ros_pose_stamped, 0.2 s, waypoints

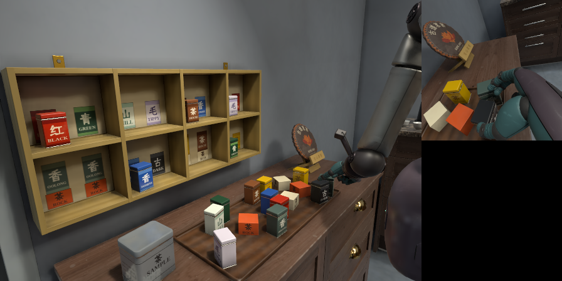R 407 -387 912, 77 -15 -61, -20 -98 0, 58, tips 15 10 124, 24 84 125, 7 83 125, -9 40 66, -21 39 59. Base. Camera 99 472 1241, 70 -68 -22, -70 -71 -4
pose: {position: {x: 0.4073, y: -0.3867, z: 0.9120}, orientation: {x: 0.894, y: -0.090, z: 0.437, w: 0.042}}
gripper: {position: 0.0584}
thumb: {thumb_x: 0.0146, thumb_y: 0.0101, thumb_z: 0.1244}
index: {index_x: 0.0237, index_y: 0.0838, index_z: 0.1253}
middle: {middle_x: 0.0065, middle_y: 0.0833, middle_z: 0.1251}
ring: {ring_x: -0.0094, ring_y: 0.0402, ring_z: 0.0657}
little: {little_x: -0.0210, little_y: 0.0390, little_z: 0.0593}
base: {forward: 0.0000, left: 0.0000, turn_left: 0.000}

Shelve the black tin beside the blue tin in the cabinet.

pose: {position: {x: 0.4105, y: -0.3871, z: 0.9068}, orientation: {x: 0.894, y: -0.095, z: 0.437, w: 0.044}}
gripper: {position: 0.0588}
thumb: {thumb_x: 0.0147, thumb_y: 0.0107, thumb_z: 0.1244}
index: {index_x: 0.0237, index_y: 0.0840, index_z: 0.1253}
middle: {middle_x: 0.0065, middle_y: 0.0827, middle_z: 0.1252}
ring: {ring_x: -0.0095, ring_y: 0.0402, ring_z: 0.0653}
little: {little_x: -0.0208, little_y: 0.0389, little_z: 0.0593}
base: {forward: 0.0000, left: -0.0001, turn_left: 0.000}
